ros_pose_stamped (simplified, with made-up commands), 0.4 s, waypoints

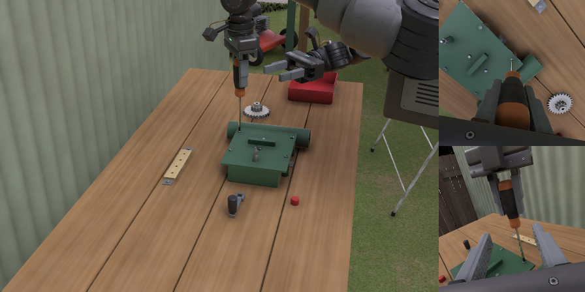R 499 -124 192, 40 92 0, 92 -40 0, 54. L 544 -23 200, -2 -1 -100, 78 -63 -1, 29. Base. Camera -101 1060 721, 48 -73 -49, -84 -54 -1
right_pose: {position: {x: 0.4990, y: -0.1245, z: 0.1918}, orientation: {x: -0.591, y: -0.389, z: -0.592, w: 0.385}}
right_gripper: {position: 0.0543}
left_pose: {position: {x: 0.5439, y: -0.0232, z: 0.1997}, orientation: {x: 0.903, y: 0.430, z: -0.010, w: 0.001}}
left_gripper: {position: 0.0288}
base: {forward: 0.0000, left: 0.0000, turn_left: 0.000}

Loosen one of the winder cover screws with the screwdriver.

right_pose: {position: {x: 0.4996, y: -0.1246, z: 0.1914}, orientation: {x: -0.592, y: -0.388, z: -0.592, w: 0.385}}
left_pose: {position: {x: 0.5457, y: -0.0240, z: 0.1986}, orientation: {x: 0.622, y: 0.783, z: -0.005, w: 0.012}}
left_gripper: {position: 0.0004}
